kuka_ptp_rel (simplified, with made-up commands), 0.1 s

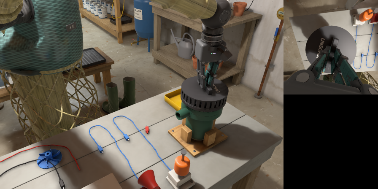R joints 118 20 49 87 -59 -64 -77, 829 -53 263, 0 1 -100, -80 -60 -1, 14. Torso joints 701. Camera 955 -755 688, -39 72 -57, 89 46 -3

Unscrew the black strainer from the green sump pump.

PTP_REL {A1 -0.96, A2 0.81, A3 1.70, A4 0.15, A5 -1.64, A6 -1.00, A7 -11.11}
GRIP(0.0)
